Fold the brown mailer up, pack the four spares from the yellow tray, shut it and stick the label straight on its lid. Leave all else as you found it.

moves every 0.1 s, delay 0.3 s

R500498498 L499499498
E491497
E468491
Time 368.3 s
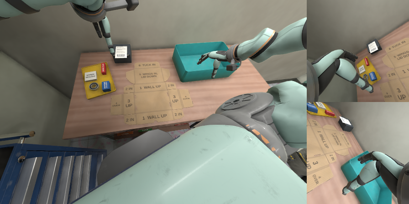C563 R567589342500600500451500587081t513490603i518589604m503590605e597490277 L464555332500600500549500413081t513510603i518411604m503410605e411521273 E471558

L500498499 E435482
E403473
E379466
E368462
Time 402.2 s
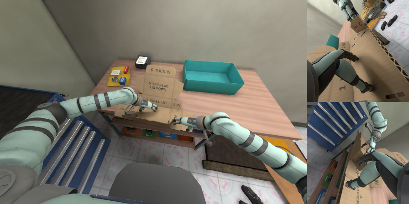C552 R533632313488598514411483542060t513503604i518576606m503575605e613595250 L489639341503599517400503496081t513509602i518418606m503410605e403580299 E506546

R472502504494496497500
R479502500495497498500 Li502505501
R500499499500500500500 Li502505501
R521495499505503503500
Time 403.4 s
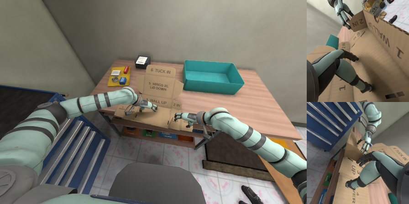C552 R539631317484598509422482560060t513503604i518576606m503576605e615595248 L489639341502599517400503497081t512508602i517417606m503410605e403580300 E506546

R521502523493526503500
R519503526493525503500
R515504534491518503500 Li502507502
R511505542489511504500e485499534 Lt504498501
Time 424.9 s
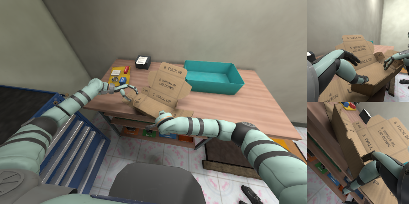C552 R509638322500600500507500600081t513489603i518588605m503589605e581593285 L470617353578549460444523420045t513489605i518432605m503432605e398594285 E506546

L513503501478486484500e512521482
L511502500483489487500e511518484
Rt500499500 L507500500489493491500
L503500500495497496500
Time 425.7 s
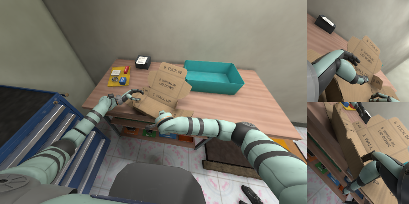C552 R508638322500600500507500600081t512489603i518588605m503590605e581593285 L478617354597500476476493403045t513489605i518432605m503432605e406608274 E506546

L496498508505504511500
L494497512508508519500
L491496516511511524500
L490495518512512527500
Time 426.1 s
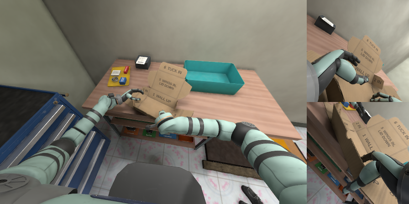C552 R508638322500600500507500600081t513490603i518588605m504590605e581593285 L476618356595512472472495404045t513489605i518432605m503432605e405606277 E506546

Rm501501501 L490495518513513529500
Rt500501500 L490495518514513531500
L490496518514513531500
L490496518513513530500
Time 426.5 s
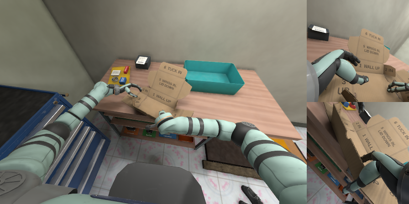C552 R509638321500600500507500600081t513490603i518588605m503590605e581593285 L471618364574555462455498411045t513489605i518432605m503432605e402592291 E506546

Rt499502500 L491496518513513530500
Rt499503500 L492497518514513531500
L492498517514513530500
Rt500502500 L494501516513512528500
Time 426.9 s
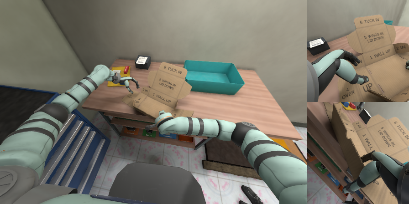C552 R508638321500600500507500600081t513491603i518588605m503590605e581593285 L466618371539585464442493419045t513489605i517432605m503432605e405578302 E506546

L496507516511511524500
L500518515508508517500
L505531515504504510500
L507535513
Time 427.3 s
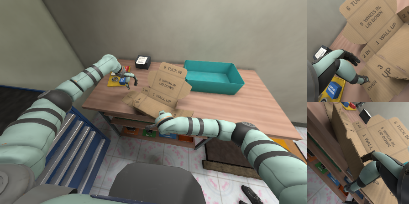C552 R508638321500600500507500600081t513494603i518588605m504590605e581593285 L461621380491598481432480429045t513489605i517432605m503432605e413570308 E506546

L506532508501500501500
L503524503
Rt501500500 L499515497
Rm500501501 L495508491500498500500
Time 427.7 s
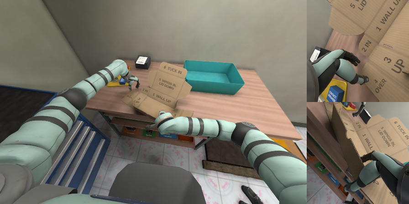C552 R508638321500600500507500600081t513494603i518588605m504590605e581593284 L463633384484597483432477430045t513489605i518432605m503432605e424574311 E506546

L491503487500496500500
L489502484500494500500i500501500
L488502482499493500500
L488502481499493500500e474500490
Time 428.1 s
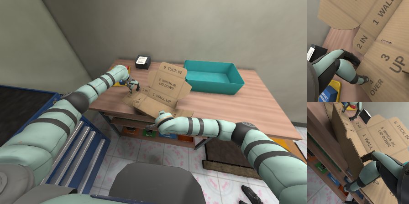C552 R508638321500600500506500600081t514494603i518588605m504590605e581593285 L461637381484597484434478428046t513489605i517430605m503432605e420577308 E506546

L489502481499493500500i501504500e476498490
L490502481498493500500i501505500
L491502480498493500500m500501500
Rm500499502 L491503479499494500500i501505500m500502500
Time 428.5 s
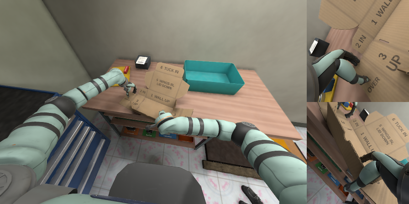C552 R508638321500600500506500600081t514494603i518588605m504591605e581593284 L456637374486598483442478421047t513490605i517429605m503431605e408577304 E506546

Rt499500500m500498502 L492503479499494500500
L492503480498493500500m501502500
Rm501497502 L493503479498493500500i501506500
L494502480498494500500
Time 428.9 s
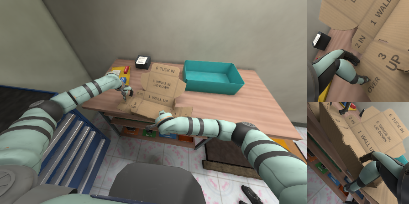C552 R508638321500600500506500600081t513494603i518588605m503592605e581593285 L451637365489598482452479415046t513490605i517430605m503431605e400577299 E506546

Rm501497501 L495501482498494500500
Rm502498501 L497495487498496500500
Rt501500500 L499484494i502505500
L502476501m500499500
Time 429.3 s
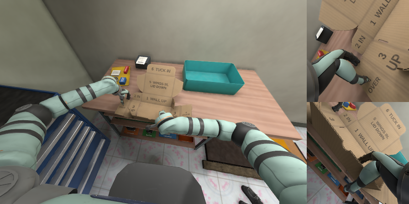C552 R509638321500600500506500600081t513494603i518588605m503590605e581593285 L449637359490598481460479411045t513490605i517431605m504432605e393576294 E506546

Rm501497502 L502474503i500499500
L501480502i499497500
L501491501i499496500
Rm501495502 L500497501
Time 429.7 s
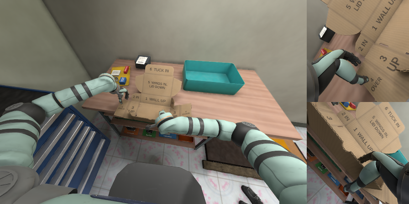C552 R508638321500600500507500600081t514494603i518588605m504592605e581593284 L449629358491598480461478411043t513490605i519436605m504432605e391571294 E506546

hold
Rm501494502
hold
hold
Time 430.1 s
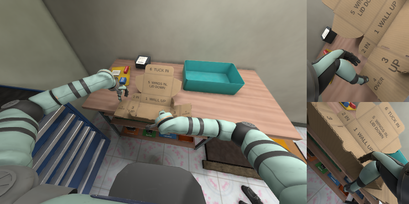C552 R509638322500600500507500600081t514494603i518588605m504591605e581593284 L448627358491597480460478411045t513490605i518432605m504432605e391570295 E506546

Rm501493503
hold
hold
Rt499500500m501493502
Rm501492502
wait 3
R496506500m501492502 L498497494502506498500t500501500i500499500m499499500
R491505503496499500500 L494496489504513496500t500507500i500493500m499493500
R487505504496498501500m502493502 L490495484506519494500i500493500m500493500
R486505505496497501500 L487494480508523493500t500506500
R487504505t501500500m503494502 L486493478509526492500
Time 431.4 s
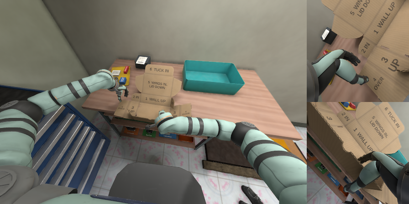C552 R507638322500600500507500600081t513494603i518588605m502589605e579593285 L447626357492598482454480413046t513490605i518431605m503431605e387570291 E506546

R488504504496498501500m503495502 L486493477509527492500m500499500
R491507503m503496502 L485493477508527492500
R494509501m503497502 L486494477508527492500
R497509499497499500500m503498502 L486494478508527492500
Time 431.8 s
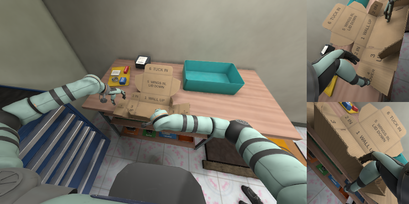C552 R502638325500600500504500600081t513494603i518588605m502587605e574592287 L442624348498600497425497434059t513497605i518425605m504425605e377567279 E506546

R499509499496499500500 L488496479507525492500
Rm502497502 L495503478506520494500
Rm501497502 L503511477504514496500
L512518477502507498500
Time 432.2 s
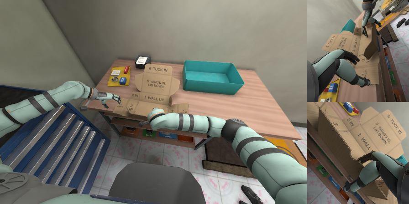C552 R500638327501600501503499600081t513494603i518588605m504588605e572593288 L436621339511599508405513470060t513497605i518425605m504425605e372568269 E506546

L521521479500502499500
L524517489499501500500
L523510501
Rm500495503 L518505514500503501500
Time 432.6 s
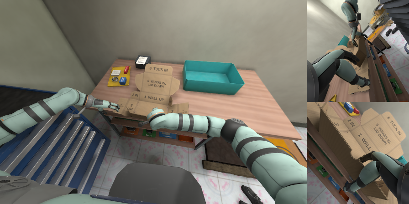C552 R500638327500600501503499600081t514494603i518588605m504590605e573592288 L440628328519598512403520488060t513497605i518425605m504425605e372573264 E506546

L513503523500506501500
Rm500494503 L516502524500507501500
L521502521500506502500
L525501515499506503500
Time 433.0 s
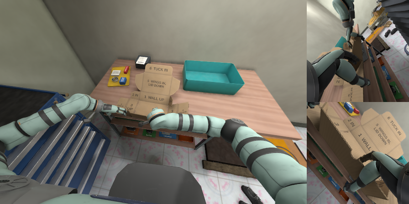C552 R500638327500600501503499600081t514494603i518588605m504591605e573593288 L448632331518598511402519492060t513497605i518425605m504425605e377579271 E506546

R502508498 L528501509498506504500
Rt499501500 L530501503497505505500i500499500
Rm500494502 L530500496496504505500i500498500
Rm499493502 L527500489495504506500
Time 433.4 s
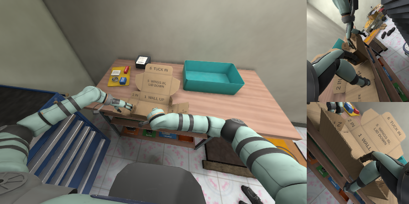C552 R500638327500600501503499600081t514494603i518588605m504591605e573593288 L457633339516598507401516502059t513497605i518426605m504425605e386582283 E506546

L523500484495504506500i500498500
L518500481496504505500
L512500481497503504500
L506500488
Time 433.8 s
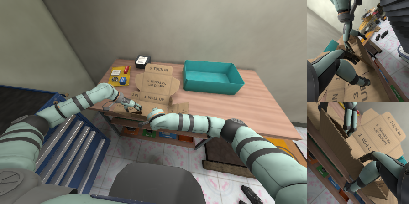C552 R499638326500600501502499600081t513494603i518588605m504591605e573592288 L470634334507600499401507508060t513497605i518425605m504425605e393582290 E506546

hold
Rm499492503 Lt503492501i500504500m500502500
Lt504482500i500510500m500506499
Lt504472499i500516500m500509499
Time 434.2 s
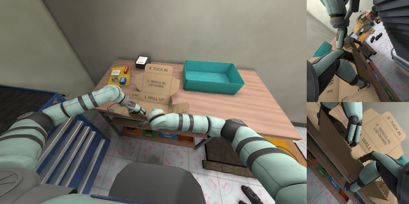C552 R499638326500600501502499600081t513494603i518588605m504591605e573592288 L473634329503600496401504511064t509500604i517424605m504425605e393582291 E506546

Lt505476499i500512500m500506499
Rt501500500 Lt505478498i501509499m500506500
Lt505491499i501500499m500498500
Lt505499500i501496500m500496500
